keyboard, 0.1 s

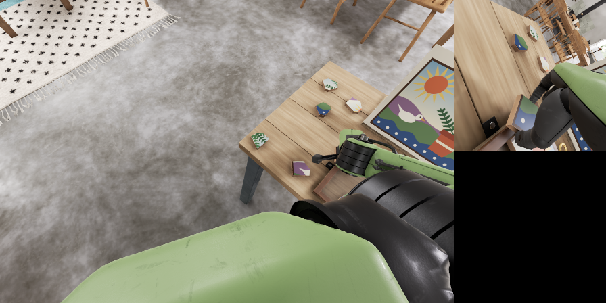R 364 626 294, 34 94 -6, 28 -4 96, 31, tips 15 15 124, 15 78 125, 6 44 63, -10 42 56. Base. Head -17 64. Camera 680, 0 90 43, 100 0 0

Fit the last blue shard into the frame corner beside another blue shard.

> a8 s21 k1 e7 j1 x15
